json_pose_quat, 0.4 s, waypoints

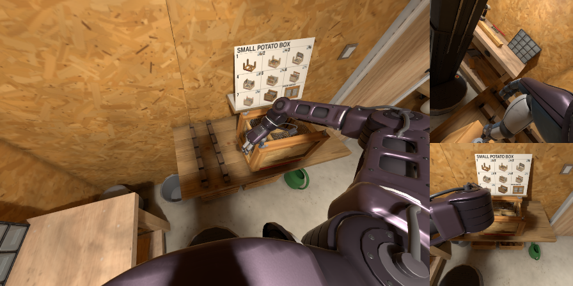R 421 -245 238, -1 0 -100, -27 96 1, 60, tips 16 5 104, 20 78 105, 5 78 105, -8 34 56, -18 33 50. Base. Head -11 54. Camera 121 -18 754, 57 -11 -81, -20 -98 0
{"arm": {"position": [0.421, -0.245, 0.238], "rotation": [0.005, 0.137, -0.991, -0.003], "gripper": 0.060, "thumb": [0.016, 0.005, 0.104], "index": [0.020, 0.078, 0.105], "middle": [0.005, 0.078, 0.105], "ring": [-0.008, 0.034, 0.056], "little": [-0.018, 0.033, 0.050]}, "base": [0.000, 0.000, 0.000], "head": [-0.199, 0.950]}

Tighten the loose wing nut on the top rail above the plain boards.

{"arm": {"position": [0.434, -0.254, 0.237], "rotation": [0.004, 0.138, -0.990, -0.002], "gripper": 0.062, "thumb": [0.009, 0.003, 0.105], "middle": [0.006, 0.078, 0.105]}}
